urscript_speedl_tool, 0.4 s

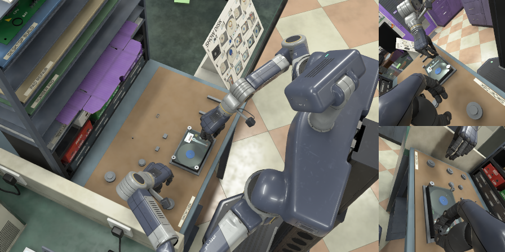R 122 1429 742, 0 100 0, -86 0 -51, 4, tips 14 36 124, 25 54 126, 6 57 125, -10 43 56, -22 42 51. L -56 1375 526, 0 100 0, -58 0 -81, 24, tips 15 -27 124, 24 -66 125, 7 -66 125, -10 -40 66, -21 -39 60. Base. Camera 2359, 2 88 48, 100 -3 0

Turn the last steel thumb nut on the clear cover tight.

speedl(in_tool([0.001, 0.001, -0.003, -0.01, 0.01, 1.49]), a=5) # right
rq_move(255) # right
set_thumb([0.004, 0.003, 0.000]) # right
set_index([0.000, 0.000, 0.000]) # right
set_middle([0.000, 0.000, 0.000]) # right
set_ring([0.000, 0.000, 0.000]) # right
set_little([0.000, 0.000, 0.000]) # right
speedl(in_tool([0.000, 0.000, 0.000, 0.00, 0.00, 0.00]), a=5) # left
rq_move(191) # left
set_thumb([0.000, 0.000, 0.000]) # left
set_index([0.000, 0.000, 0.000]) # left
set_middle([0.000, 0.000, 0.000]) # left
set_ring([0.000, 0.000, 0.000]) # left
set_little([0.000, 0.000, 0.000]) # left
set_base([0.000, 0.000, 0.000])
